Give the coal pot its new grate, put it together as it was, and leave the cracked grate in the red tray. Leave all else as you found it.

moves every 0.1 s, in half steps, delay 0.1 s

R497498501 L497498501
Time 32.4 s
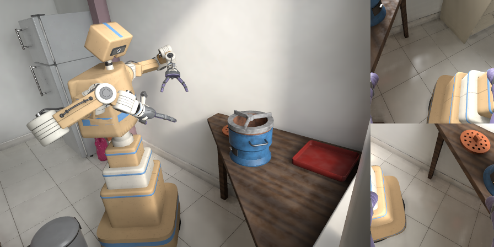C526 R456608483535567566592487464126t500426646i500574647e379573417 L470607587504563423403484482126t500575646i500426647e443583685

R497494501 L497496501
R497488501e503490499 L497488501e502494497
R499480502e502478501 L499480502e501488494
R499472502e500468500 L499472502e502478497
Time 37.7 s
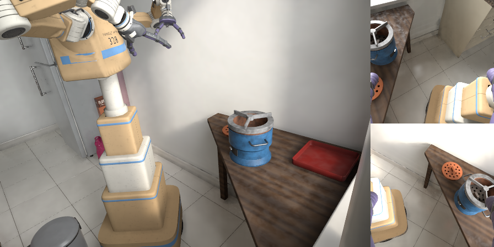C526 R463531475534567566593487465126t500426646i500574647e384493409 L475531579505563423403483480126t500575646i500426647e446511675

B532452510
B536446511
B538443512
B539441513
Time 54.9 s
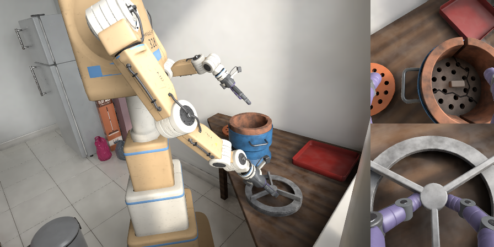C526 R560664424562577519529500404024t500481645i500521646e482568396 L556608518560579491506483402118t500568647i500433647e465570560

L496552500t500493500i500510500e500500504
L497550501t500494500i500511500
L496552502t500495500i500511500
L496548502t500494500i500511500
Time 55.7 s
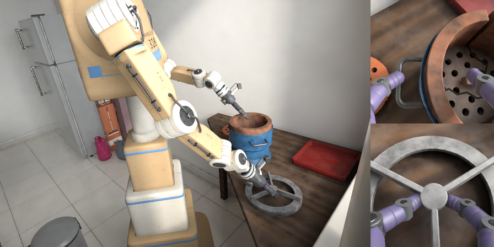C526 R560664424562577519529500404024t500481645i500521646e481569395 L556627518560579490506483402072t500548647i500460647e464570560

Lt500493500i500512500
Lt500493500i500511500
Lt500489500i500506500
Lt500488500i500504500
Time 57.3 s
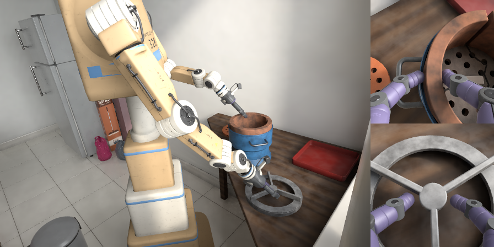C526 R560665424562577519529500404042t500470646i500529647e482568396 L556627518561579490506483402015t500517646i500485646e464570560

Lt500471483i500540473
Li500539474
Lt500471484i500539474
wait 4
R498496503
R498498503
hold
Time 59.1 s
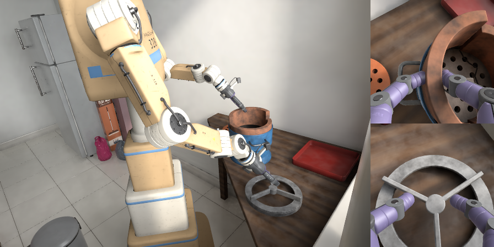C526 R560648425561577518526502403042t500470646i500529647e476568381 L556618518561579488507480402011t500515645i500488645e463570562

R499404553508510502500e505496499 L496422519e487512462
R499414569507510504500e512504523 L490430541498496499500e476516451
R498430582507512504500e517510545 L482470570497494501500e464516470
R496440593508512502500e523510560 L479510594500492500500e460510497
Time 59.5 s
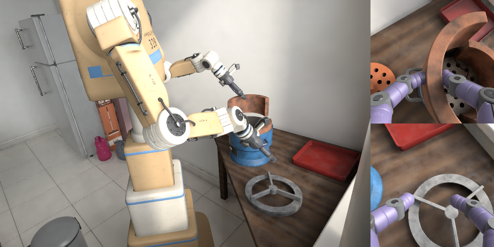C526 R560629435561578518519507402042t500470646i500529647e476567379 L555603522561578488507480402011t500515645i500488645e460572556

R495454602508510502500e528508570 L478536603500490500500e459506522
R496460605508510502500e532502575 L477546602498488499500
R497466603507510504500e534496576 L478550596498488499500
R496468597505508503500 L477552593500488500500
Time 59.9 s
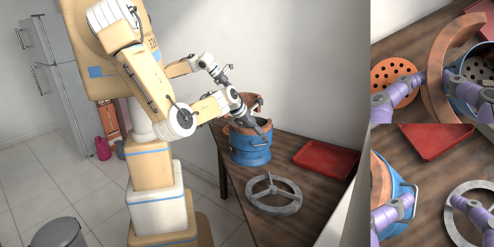C526 R559619456560578517511513402042t500470646i500529647e481568393 L551609543562578492514480403011t500515645i500488645e451574559

R496472581504506500500 L477552593500488500500
R497478561503504499500 L476552595500488500500
R495486532 L477552593500488500500
L478552592498488499500
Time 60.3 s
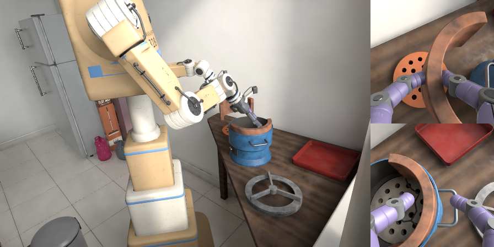C526 R559614473560578517506516402042t500470646i500529647e487566406 L547622563562579497522480405011t500515645i500488645e444573567

L477556591498488499500e495488532
L478556589501490498500
L480556586501490498500
L481558575500492500500
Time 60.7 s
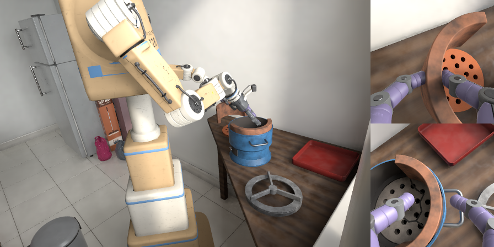C526 R559613475560578517506516402042t500470646i500529647e487566407 L543635582562578502529480407011t500515645i500488645e443570573

L486558552500494500500
L491552527
L495540509
L497526501
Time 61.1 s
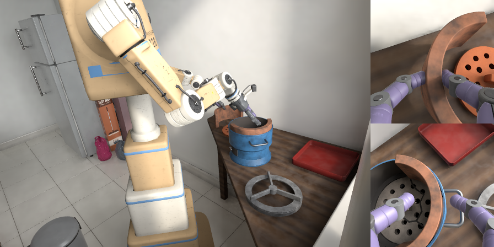C526 R559613475560578517506516402042t500470646i500529647e487566407 L540648595562578505533480408011t500515645i500488645e448569574

L498510496
hold
hold
hold
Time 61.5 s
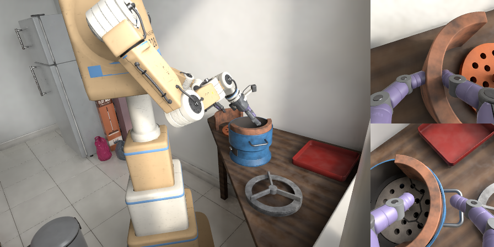C526 R559613475560578517506516402042t500470646i500529647e487566407 L540652595562578505533480408011t500515645i500488645e450569574

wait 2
R499498497
hold
R498498496
R498498496
hold
R499500497t500504501i500495500
R498514499
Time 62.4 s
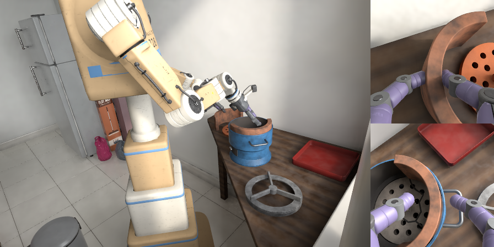C526 R559613474560578517506516402042t500470646i500529647e487566407 L540652595562578505533480408011t500515645i500488645e450569574

R497530498t500501500i500499500
R497544498502498501500t500507498i500489497
R498552496t500502500i500499500e484508516
R499544497
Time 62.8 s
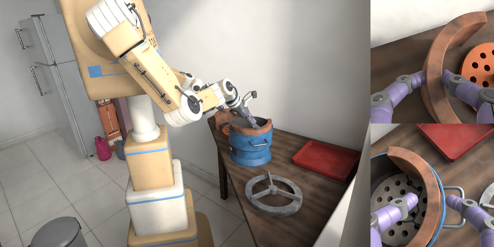C526 R559621475559579517507516402028t500476645i500521646e486567408 L540652595562578505533480408011t500515645i500488645e450569574

R498532496
R497516498t500499500
hold
hold
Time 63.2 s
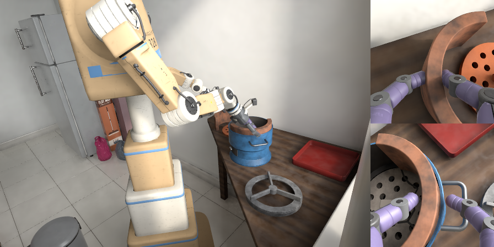C526 R559627474559579518507517402032t500475646i500524647e484568410 L540652595562578505533480408011t500515645i500488645e450569574

hold
L497494498500500500500
hold
hold
hold
L497494498500500500500
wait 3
Rt500505500i500495500 L498496499t500479490i500529484
Lt500494498i500509497
Rt500505500i500495500 Lt500501500i500499500
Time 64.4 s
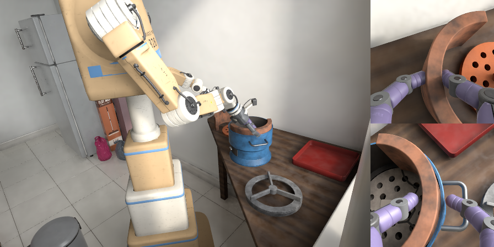C526 R559627474559578518507517402028t500478646i500522647e484568410 L540652595561579505533481408011t500516645i500488645e450569574

Rt500505500i500495500 Lt500503500i500497500
Rt500505500i500495500 L499496497t500505500i500494500
Rt500502500i500495500 Lt500517500i500480501
Rt500499500i500498500 Lt500515500
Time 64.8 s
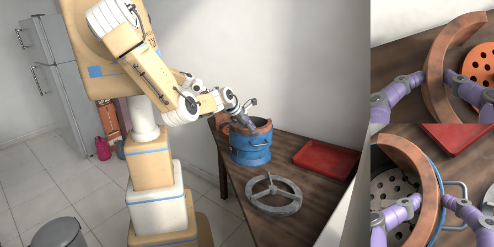C526 R559627475559578518507517402018t500482646i500517647e484568410 L540652595561579505533480408019t500520646i500484645e450569574

Rt500509497i500487495 Lt500509500i500488501
Rt500521491i500473486 Li500496500
Rt500530484i500460474
Rt500530483i500457471
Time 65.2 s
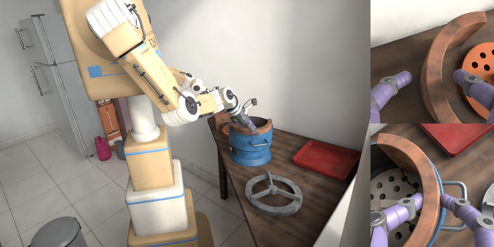C526 R559627474559579517507517402014t500485646i500516647e484568410 L540652595561579505533480408050t500534646i500467647e450569574

Rt500530483i500456470
hold
hold
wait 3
L498496496498500499500
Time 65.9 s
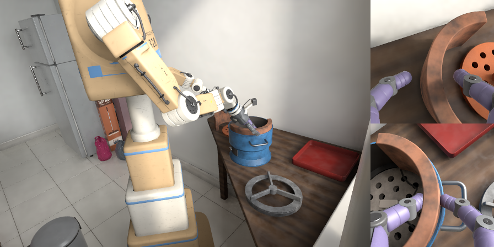C526 R559627474559579517507516401014t500485645i500516647e484567411 L540652595561579505533480408050t500534646i500467646e450569574

R496496500
L497496498
hold
hold
R497488498505500499500 L499476497
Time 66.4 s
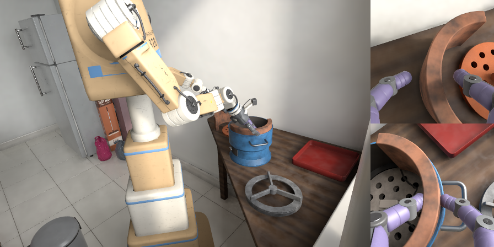C526 R559627474560579517507516401014t500485645i500516647e484567411 L540652595562579505533479408050t500534646i500467646e450569574

R497474498510500499500 L500448493
R498456496512500500500 L504432470
R499440495i500459472 L507432437503504499500
R499432497 L514442410504506500500
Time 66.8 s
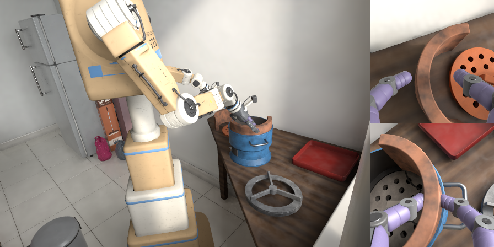C526 R559622474560578520507520402011t500486645i500514646e483568408 L541642591562579505533480408050t500534646i500467646e445570574

R498426499 L516452398506506501500e493512468
R500424496 L517458396506508501500
R501424491503498499500 L516462398506508501500
R507438469502494501500 L517464394506510501500
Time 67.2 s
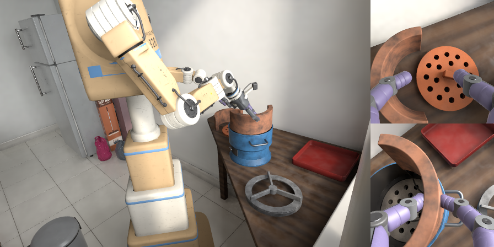C526 R559608474559578521507521402011t500486645i500514646e484568407 L544633571561579505528484405050t500534646i500467646e442572567

R515464435500488500500e469516482 L518464392506510501500e522508471
R519492416500486500500e459520483 L517466394506510501500e529504478
R518504418501488498500 L517466394506510501500e536502479
R514510434503492499500 L517466394507510500500e544498480
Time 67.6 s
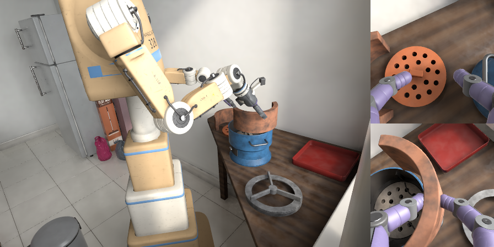C526 R562603461557578525515520403011t500486645i500514646e479570404 L548626549560580504522489403050t500534646i500467646e445574561

R511506451503494499500 L515466397509510501500e553496480
R506502471 L513466399508508502500e563492479
R501498487 L517468396506508501500
L517472394506508501500
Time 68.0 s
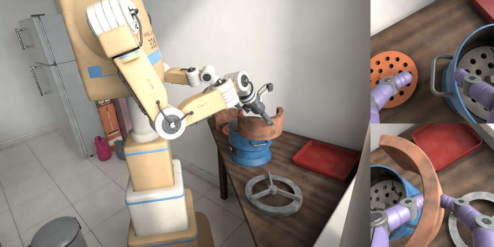C526 R565606452556578528519521404011t500486645i500514646e474572403 L552620527560580505515494401050t500534646i500467646e456573558

L516476395506508501500
L514488394504508500500
L513506399504508500500
L510524420504506500500e531486437
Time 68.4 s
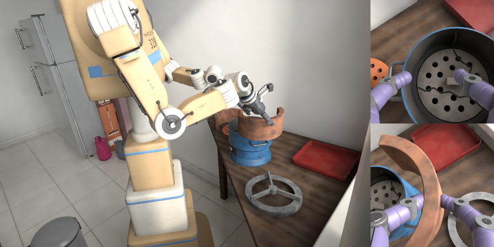C526 R565606452556578528519521404011t500486645i500514646e474572403 L556617505560580505510498401050t500534646i500467646e469570548

L505538452503504499500e513490454
L501534479
R496494502 L497518494
hold
